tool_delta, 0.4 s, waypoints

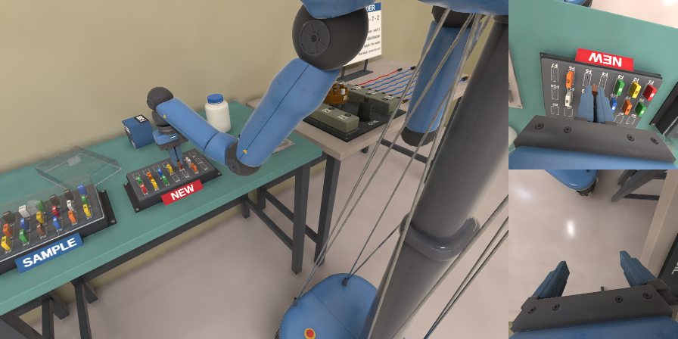R 673 567 1002, 0 100 0, -74 0 67, 94. L -299 504 750, -2 100 2, -83 0 -56, 8. Base. Camera 614, -4 60 80, 100 6 0

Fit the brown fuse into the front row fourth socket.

R500500500 L501522520500503500492 B500500500
